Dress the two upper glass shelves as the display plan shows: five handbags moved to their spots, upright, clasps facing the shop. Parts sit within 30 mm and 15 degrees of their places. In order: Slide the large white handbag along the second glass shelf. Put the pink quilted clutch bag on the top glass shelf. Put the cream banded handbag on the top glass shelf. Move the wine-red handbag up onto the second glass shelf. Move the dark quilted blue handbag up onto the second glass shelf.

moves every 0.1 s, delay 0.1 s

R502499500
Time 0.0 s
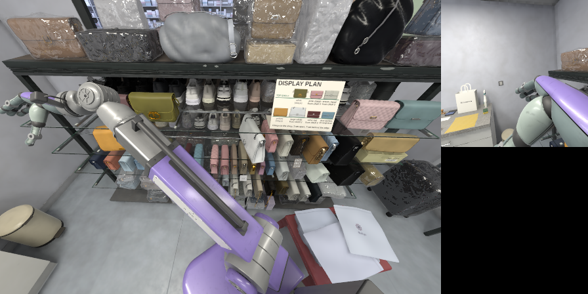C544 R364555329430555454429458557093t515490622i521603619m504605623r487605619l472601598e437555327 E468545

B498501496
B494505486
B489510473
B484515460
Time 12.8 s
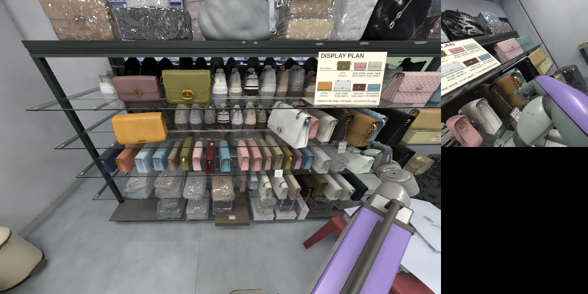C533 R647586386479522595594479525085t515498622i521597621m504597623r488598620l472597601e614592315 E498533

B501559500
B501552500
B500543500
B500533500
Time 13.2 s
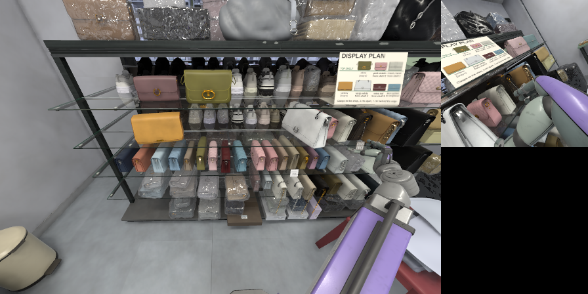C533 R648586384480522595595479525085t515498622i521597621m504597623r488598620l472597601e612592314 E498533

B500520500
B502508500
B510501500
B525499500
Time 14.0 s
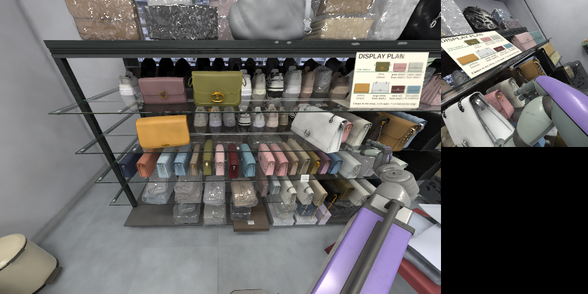C533 R651587387480522595595479525085t515498622i521597621m504597623r488598620l472597601e617593317 E498533

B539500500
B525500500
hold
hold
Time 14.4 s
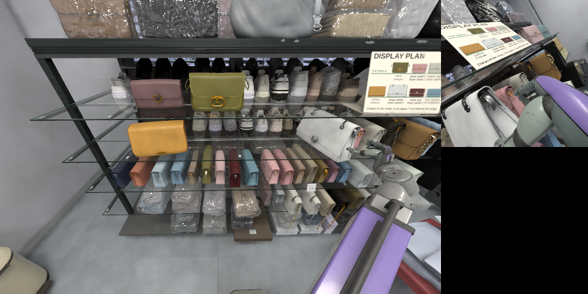C533 R654589383481523596595479523085t515498622i521597621m504597623r488598620l472597601e619595312 E498533

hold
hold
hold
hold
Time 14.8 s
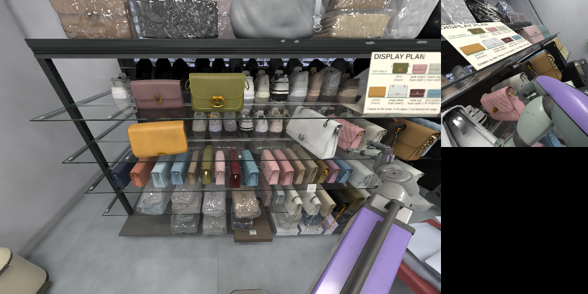C533 R654589382481522596595479523085t515498622i521597621m504597623r488598620l472597601e619595312 E498533

R492499505
R483500512500501500500
R472500520
R467500525500502500500
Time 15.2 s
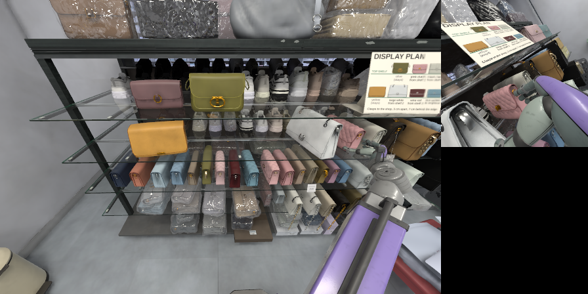C533 R650589385482522596595479523085t515498622i521597621m504597623r488598620l472597601e616595314 E498533

R470499529
R479499531
R487499532
R491500531
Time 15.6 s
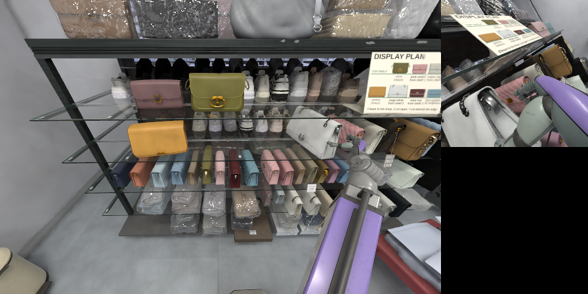C533 R639589398483522596596479521085t515498622i521597621m504597623r488598620l472597601e606595325 E498533

R493500527
R494500522
R497499513
R499499505
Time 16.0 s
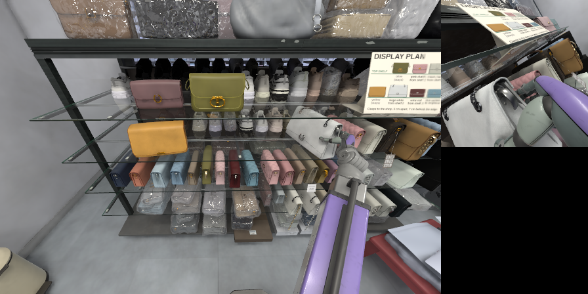C533 R637589407483522596596480521085t515498622i521597621m504597623r488598620l472597601e605594333 E498533

R500499500
Rt500502500i500498500r500499500l500501500
Rt500505500i500495501m500496500r500496500l500499501
Ri500497501r500496500l500498501
Rt500505500m500496500r500496500l500497501
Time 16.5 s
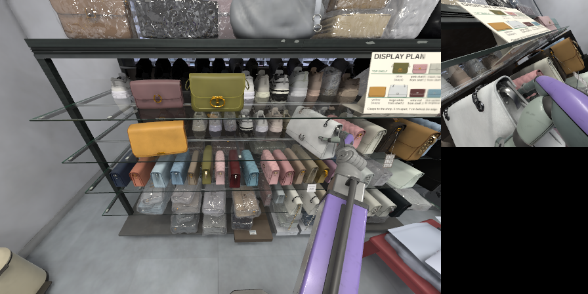C533 R637589407483522596596479521079t515500622i521594622m504595623r488596620l472597601e605594333 E498533

Rt500499500i500497501m500496500r500496500l500496502
Rt500499500i500496501m500496500r500496500l500498501
Ri500495501m500496500r500496500
Ri500495500m500496499r500496500l500498501
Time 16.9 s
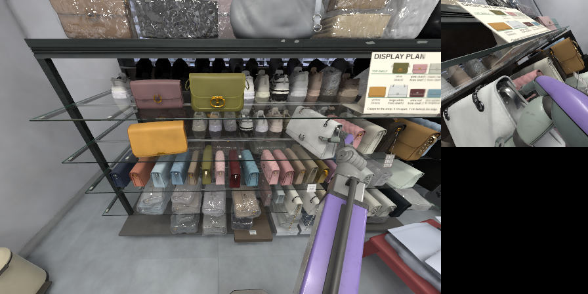C533 R637589407483522596596479521075t515500622i521590623m504590623r488590620l472593603e605594333 E498533

Ri500495500m500495499r500496500l500496501
Ri500495500m500495500r500496500l500496502
Ri500494500m500495500r500496500
Ri500493500m500495500r500496500l501500500
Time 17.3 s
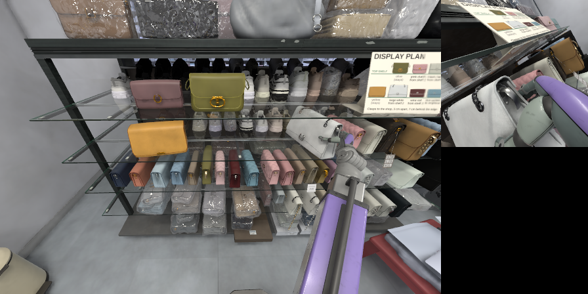C533 R637589407483522596596479521069t515500622i521583623m504584623r488585620l472589604e605594333 E498533

Ri500494500m500495500r500496500l501498501
Ri500494500m500495500r500495500l500496501
Ri500495500m500495500r500495500
Ri500495500m500495500r500495500l500497501
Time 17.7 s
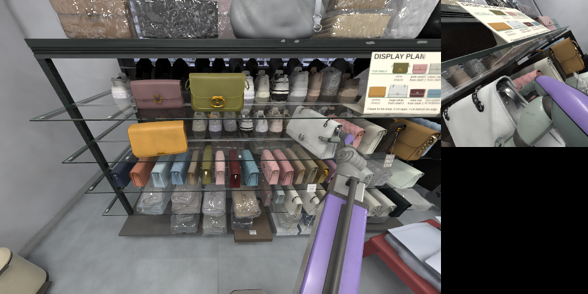C533 R637589407483522596596479521062t515500622i521576623m504579623r488581620l472586605e605594333 E498533

Ri500501500m500496500r500495500l500499500
Ri500501500m500496500r500495500
Rm500496500r500495500l500498501
Rt500507501i500496500m500499500r500495500
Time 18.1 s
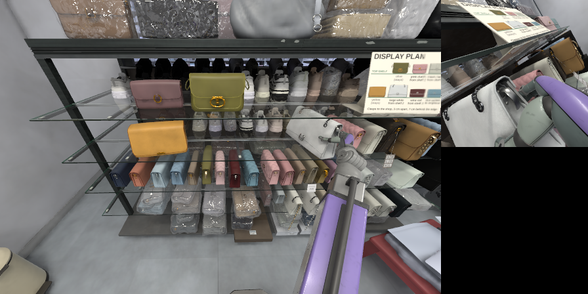C533 R637589407483522596596479521060t515500622i521576623m504574623r488574620l472584606e605594333 E498533

Rt501524499i499488498m500495498l500495501
Rt502539495i499480496m500490497r500494499l500493501
Rt502542492i499478495m500488496r500492498l500491501
R501497499t502542489i500472494m500481495r500491498l500492501
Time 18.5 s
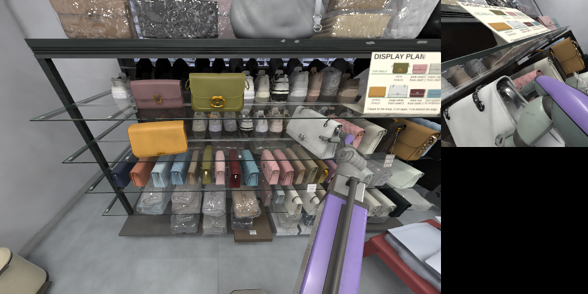C533 R637589407483523596595479522055t516505624i521575623m504575623r488573620l472578607e605594333 E498533

R501495497t502543488i500471493l500491501
Rm501481495r501491498l500492500
Rt501544487
Rl501498500
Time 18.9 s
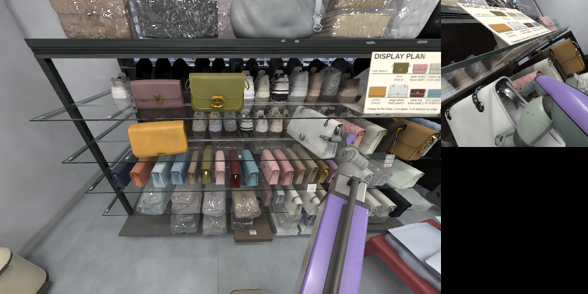C533 R637588406483523596595479522054t517505624i522574623m504573623r488572620l472569608e605593333 E498533

Rl501497500
hold
R501498494l500498500
R501498484
R495498475501498500500
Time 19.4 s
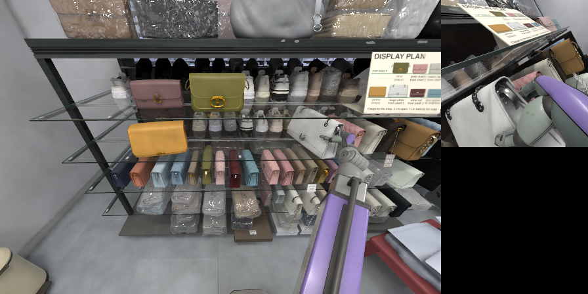C533 R638588404483523596595479522054t517505624i522574623m504573623r488572620l472569608e605593331 E498533

R482498469501493500500
R470498474500487500500t499544487
R460498485500482500500
R456498498500479500500
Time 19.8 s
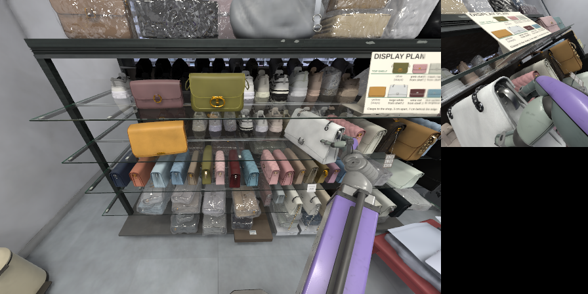C533 R627588395470522593592479534054t517505624i522574623m504573623r488572620l472569608e602594321 E498533

R454498506500478500500
R454498510500478501500
R454499512500478501500
R453499513501478500500
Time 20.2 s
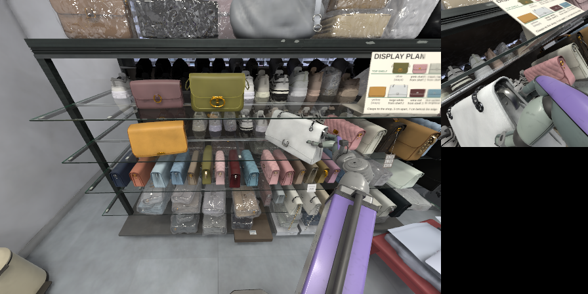C533 R609588398446522581579480558054t517505624i522574623m504573623r488572620l472569608e600594323 E498533

R453498514501478500500t498544486
R454498514500478500500
R455498513500478501500
R455499512500478501500
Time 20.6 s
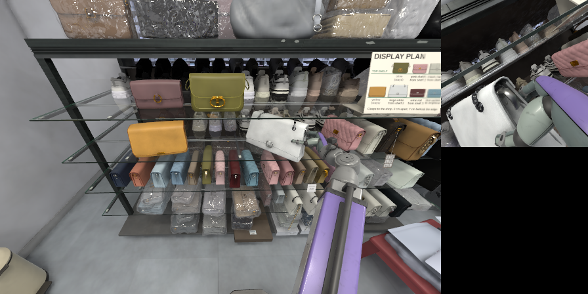C533 R593588402428522566563479575054t516505624i522574623m504573624r488572620l472569608e598594328 E498533

R455499512500478500500
R455498512500478500500
R454498512500478500500
R455498512500479501500t497544487
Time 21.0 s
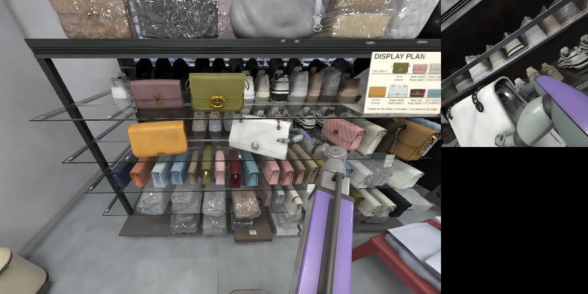C533 R572588407411522541536479591054t516505624i522574623m504573624r488572620l472569608e595593341 E498533

R454499513500479500500
R453499514500479500500
R452499515500480500500
R453499517500484500500
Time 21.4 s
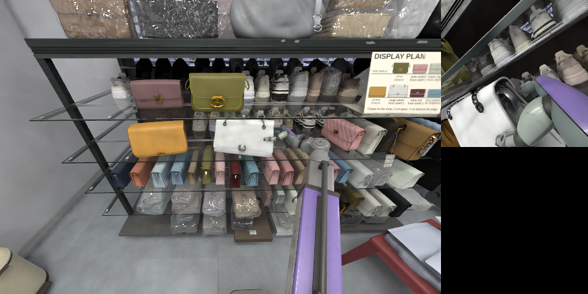C533 R556588411404522519514479597054t516505624i522574623m504573624r488572620l472570608e592593352 E498533

R455500520500488501500
R460500521500492500500
R466500519500494500500
R473499515500496500500
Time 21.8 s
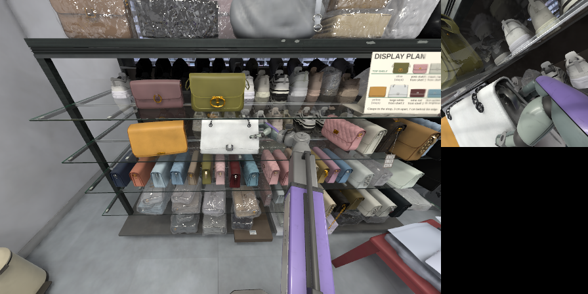C533 R540588418403522504499479598054t516505624i522574623m504573624r488572620l472570608e583593366 E498533

R479499511500497500500
R487499507
hold
R499498500
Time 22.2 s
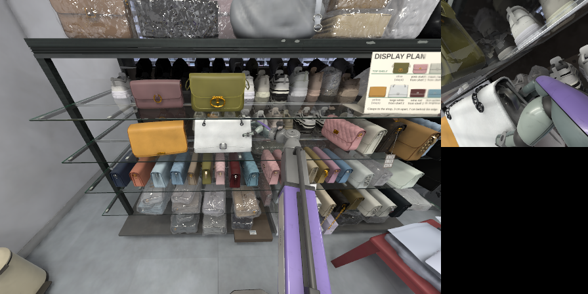C533 R532589423403522500495480598054t516505624i522574623m504573624r488572620l472570608e577593373 E498533

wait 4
R500498498
hold
hold
R500498499t497543486r501492498
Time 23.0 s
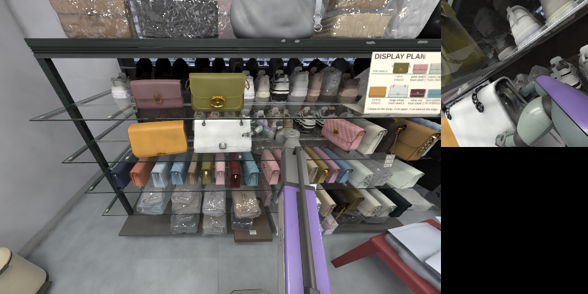C533 R532588422403522500495480598054t516505624i522573623m504573624r488572620l472570608e577593373 E498533

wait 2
R501499499t497534493i499479496m501486496r500494499l500498500
R502499499t498512499i499493499m500495499r500498500l500499500
R503498499t500499500i500501500m500501500r500501500l500501500
R504498499
R504498499t501500500i501501500m500501500r500501500l500501500
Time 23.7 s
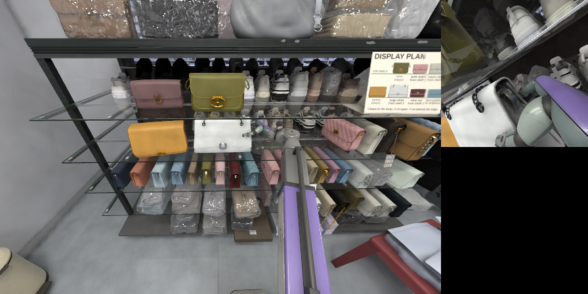C533 R533588422402522500495480598057t515503624i521575623m504575624r488573620l472570608e577593373 E498533

R505499499t500500499m500501500r500501500l500502500
R512499499t500497499i500503500m500503500r500503500l500503500
R521499499t499499499i500506500m500505500r500507500l500508499
R530499499t499503499i499508499m500508499r500509500l500511498
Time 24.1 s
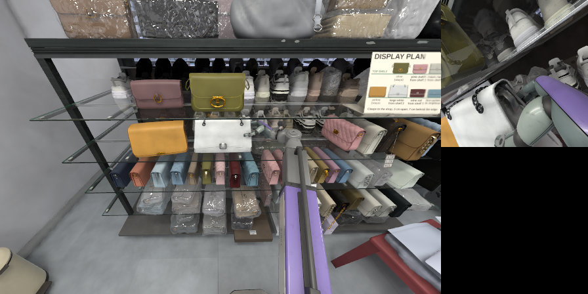C533 R535588422403522500495479598059t516502623i522577623m504576624r488575620l472573608e579593373 E498533

R536500498500501500500i499509500m500509499r500511500l501510498
R541502495501506501500t500501499i500509499m500510499r500511499l501509498
R543504493501511501500t500496500i500509499m500510500r500511499l500508497
R546505491500516501500t500494500i500509498m500510500r500510500l500508497
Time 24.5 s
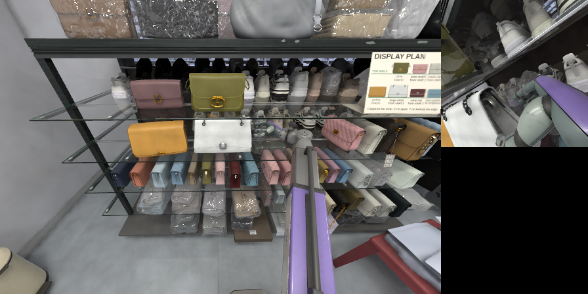C533 R550589421402522505501479598070t515504622i521589623m504588623r488589619l473586605e592594368 E498533

R547505491499518500500l499508497
R547503490498520500500l499506498
R547502491497521500500i500501500
R546501491497520501500
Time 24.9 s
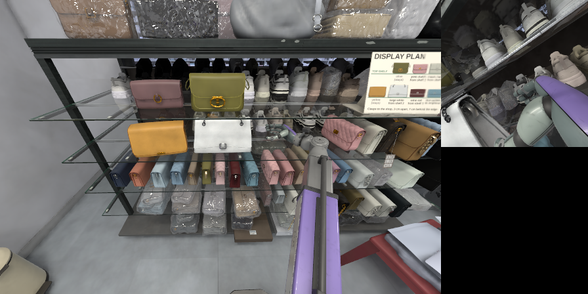C533 R567591419406521525521480596083t515499622i521596621m504596623r488597620l472594602e598595359 E498533

R545501490497520501500t500501500i500499500m500499500r500499500l500499500
R545500490497520501500t500505500i500498500l500499500
R546500489497521501500t500501500i500499500
R546500489497521502500t500501500i500499501m500498500r500499500l500498501
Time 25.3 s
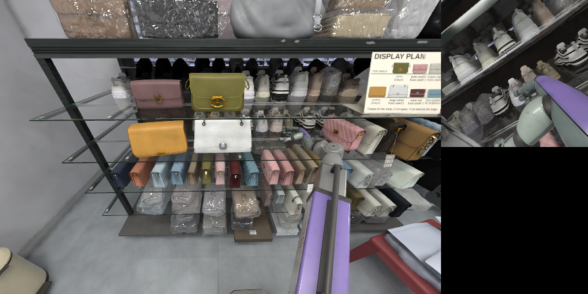C533 R587591416417522551549485586080t515501622i521595621m504596623r488596620l472594602e603595345 E498533

R546500488497521502500t500501500i500499501r500498500l501497502
R546500488497521502500t500501500
R546500488498520502500l500501500
R547500487498520502500
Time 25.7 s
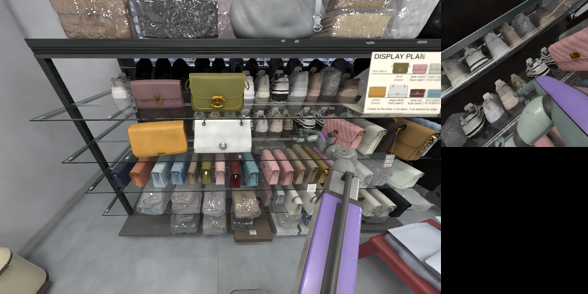C533 R606592412434522571571490569078t515501622i521594622m504594623r488594620l473592603e606594336 E498533

R547500487499521502500
R548500486499521503500
R547500485499521503500
R549499484500521503500
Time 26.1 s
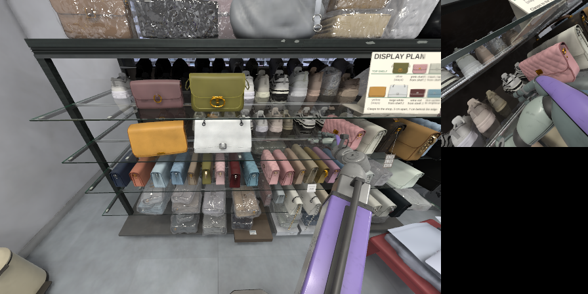C533 R625592407454521586587494548077t515502622i521593622m504594623r488594620l472594602e610594331 E498533

R549499484500521502500
R552500485501521502500
R553500485501521502500
R554500486502521503500
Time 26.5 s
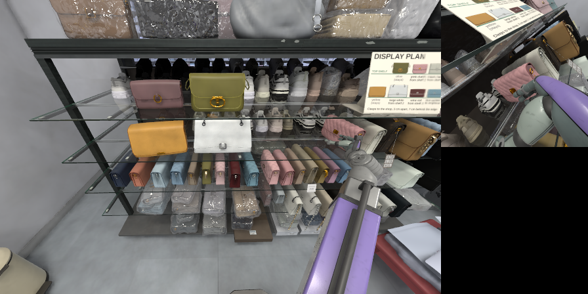C533 R646592401478520596597496523077t515502622i521593622m504594623r488594620l472594602e614594328 E498533

R554499488502521502500
R551499491502518502500
R546499494502516501500
R536499496502512501500
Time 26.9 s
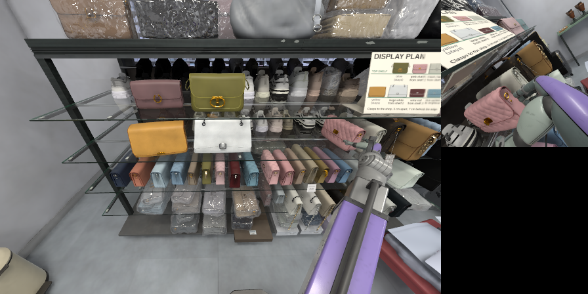C533 R665592396500517598600499500077t515502622i521593622m504594623r488594620l472594602e620594329 E498533

R525500498501509501500
R514499499
hold
hold
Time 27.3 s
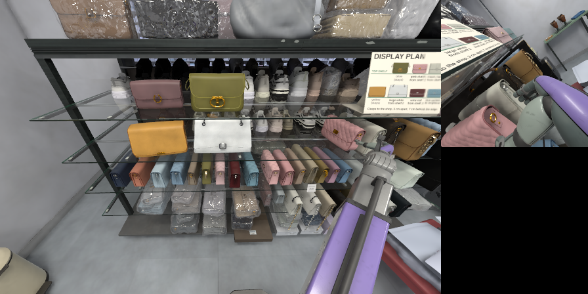C533 R676592395512516598599500488077t515502622i521593622m504594623r488594620l472594602e625594332 E498533

hold
hold
hold
R499500500
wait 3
R499499509
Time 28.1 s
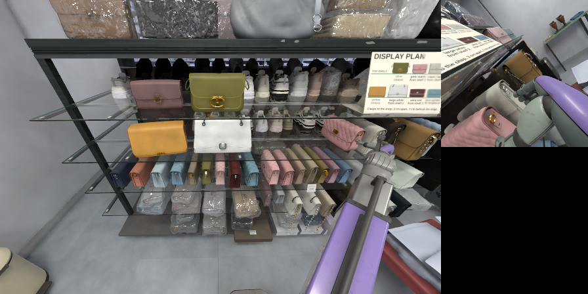C533 R676592395512516598599500488077t515502622i521593622m504594623r488594620l472594602e625594332 E498533

R498499519
R498499529
R498499532
R497499533
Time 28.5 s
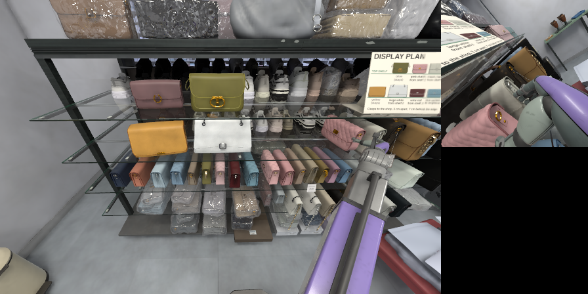C533 R676592403512516598599500488077t515502622i521593622m504594623r488594620l472594602e626594341 E498533

R496499532
R496499532
R496499531
R496499528
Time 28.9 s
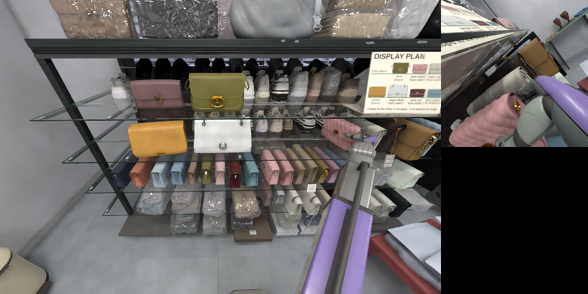C533 R675592416512516598599500488077t515502622i521594622m504594623r488594620l472594602e626593352 E498533

R496499523
R498499514
hold
hold
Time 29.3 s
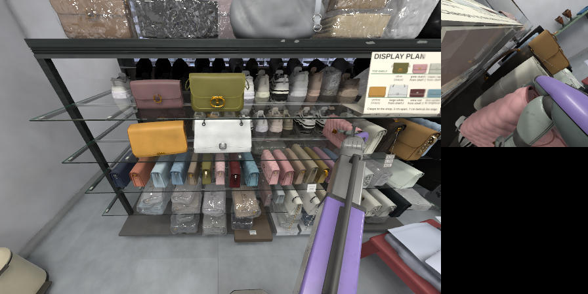C533 R674592424512516598599500488077t515502622i521594622m504594623r488594620l472594602e625593358 E498533

Rt500501500i500498501m500498500
Rt500504500i500495501m500495500r500496500
hold
Rt500504500i500495501m500495500r500496500
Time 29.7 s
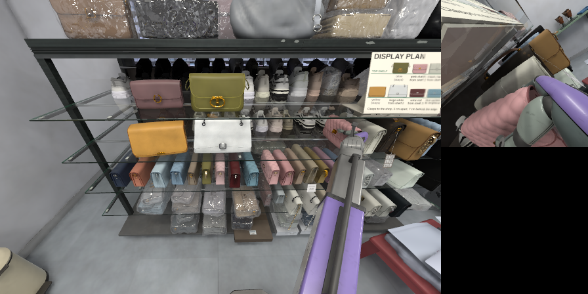C533 R674592424512516598599500488071t515504622i521590623m504590623r488591620l472594602e625593358 E498533

Rt500503500i500495500m500495500r500496500
Rm500495500r500496500
Rt500502500i500497500m500495500r500496500
Rt500502500i500495500m500495500r500496500
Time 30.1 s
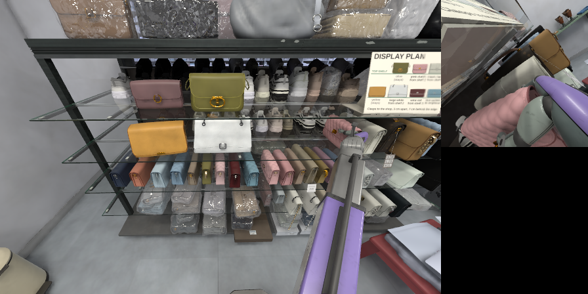C533 R674592424512516598599500488063t515507622i521585623m504585623r488587620l472594602e626593358 E498533

Rt500503500i500494500m500495500r500496500
Rt500503500m500495500r500496500
Rt500503500i500495500m500495500r500496500
Rt500503500i500495500m500495500r500495500
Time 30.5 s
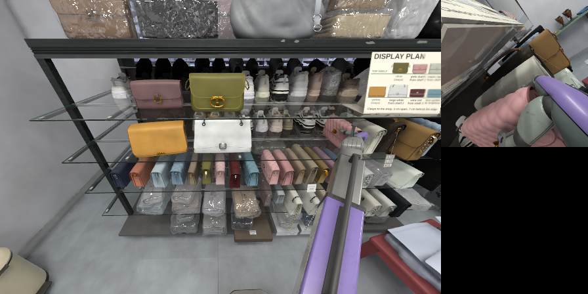C533 R674592424512516598599500488053t516510622i521579623m504578623r488582620l472594602e625593358 E498533

Rt499499500i501500500m500495500r500495500
Ri500501500m500495500r500495500
Rm500495500r500495500
Rm500495500r500494500
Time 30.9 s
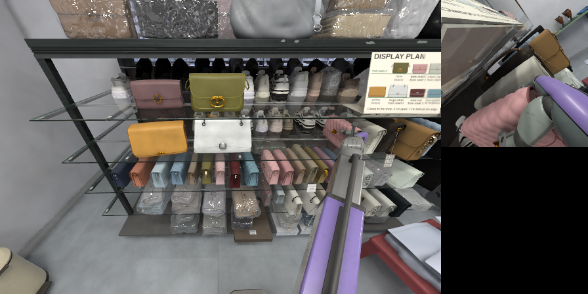C533 R674592424512516598599500488052t515509622i521579623m504573623r488576620l472594602e626593358 E498533

Rt501516498i500492500m500496499r500494500
Rt502532493i500484498m500493497l500499501
R499499499501500500500t504543486i499478496m500489495r500493498l500498501
R499494494503500499500m501488496r500492498
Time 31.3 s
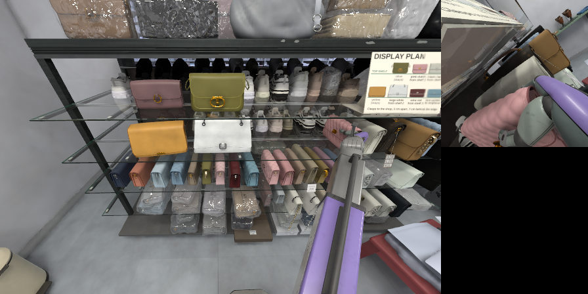C533 R674592424512516598599500488047t515513622i521577623m504572623r488573620l472593603e625593358 E498533

R499489488504500499500t503541485i499476495m501485495r500491498l500498501
R498486483505500499500i500476495m501486496r501493498l500498501
R497488482505500500500t503541485
R498492488
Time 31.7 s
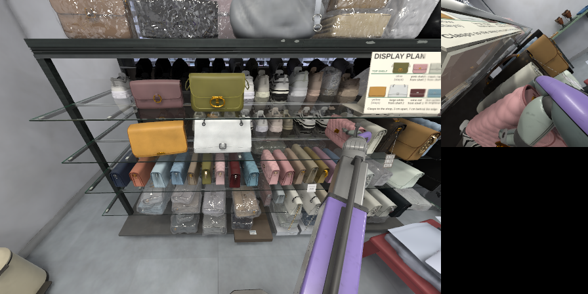C533 R673588419512510599599500488046t515513623i520577623m504572623r488572619l472591604e624593353 E498533

R499495494
Rr500495499l500499500
hold
hold
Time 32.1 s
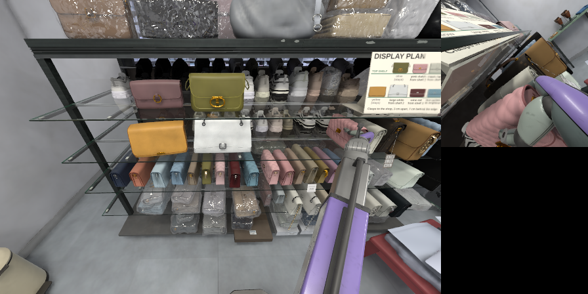C533 R673588417512510599599500488046t515513623i520577623m504572623r487572619l472590604e624592352 E498533

Rl500503499
hold
R499497498
hold
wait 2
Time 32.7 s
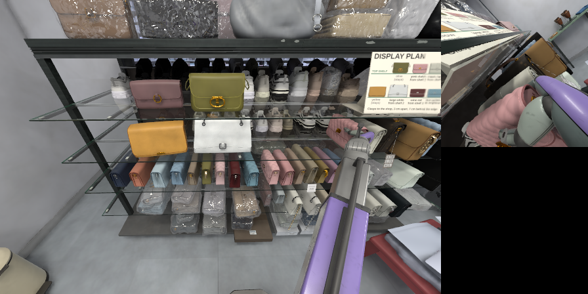C533 R673587417512510599599500488046t515513623i520577623m504572623r487572619l472593603e624592352 E498533

R495495496502497500500
R489492492502494500500
R484489487501491501500
R481489485501489501500
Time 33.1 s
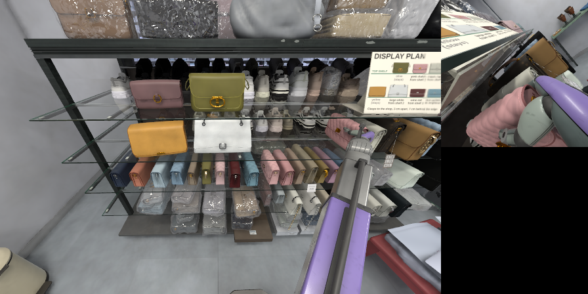C533 R670586415507509599600500493046t515513623i520577623m504572623r487572619l472593603e624592350 E498533

R479489484500486501500
R477491484500484500500
R476491482499482500500
R474491481499480500500t502541484
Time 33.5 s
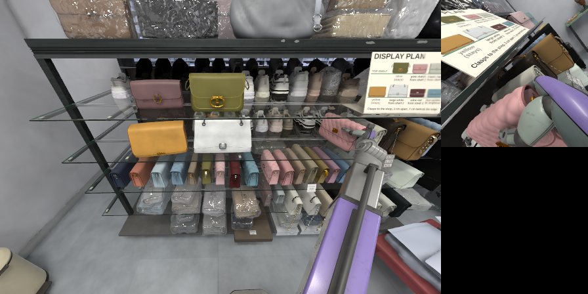C533 R662583410489509599599502511046t515513623i520577623m504572623r487572619l472593603e623589340 E498533

R474492480499478500500
R474492480500477499500
R475493480500478499500
R475493480500478500500
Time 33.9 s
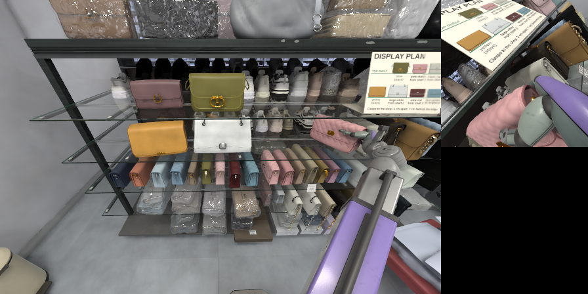C533 R650580401459511590591501541046t514514623i520577623m504572623r487573619l472593603e627585328 E498533

R475494480500478500500
R476494480500478500500
R476494480500477500500
R477494479500477500500
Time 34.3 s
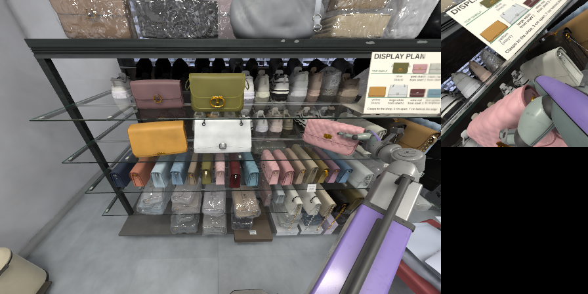C533 R640578395438512577578502563046t514514623i520577623m504572623r487573619l472593603e631584324 E498533

R477493479500477499500
R477492479500478499500
R476490479499478499500
R476488479499478499500
